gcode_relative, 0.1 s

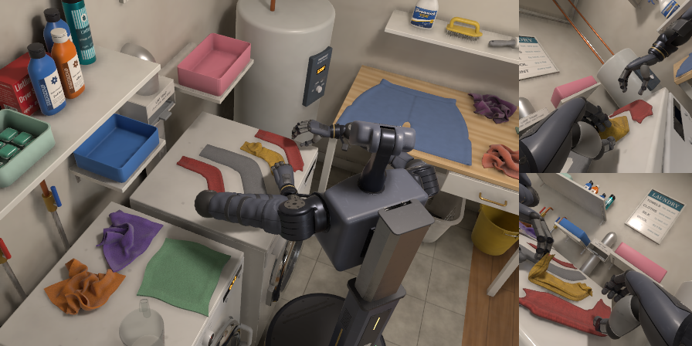R 615 -82 909, 32 65 -70, 31 62 72, 41, tips 15 19 124, 21 76 125, 4 75 125, -13 76 122, -28 77 109. L 473 53 890, 70 -17 -69, -67 17 -72, 17, tips 15 -31 124, 21 -62 125, 4 -62 126, -12 -63 122, -27 -65 110. Base. Camera -680 726 2224, 63 -31 -71, -39 -92 6

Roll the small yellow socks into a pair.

T1 G91 G1 X0.0 Y0.0 Z0.0 A0.0 B0.0 C0.0 S41.3
T2 G91 G1 X1.5 Y-0.5 Z0.4 A0.0 B0.0 C0.0 S23.2
T2 M100 (thumb) 0.0 2.2 0.0
T2 M100 (index) 0.0 -1.6 0.0
T2 M100 (middle) 0.0 -1.5 0.0
T2 M100 (ring) 0.0 -1.5 0.0
T2 M100 (little) 0.0 -1.6 0.0
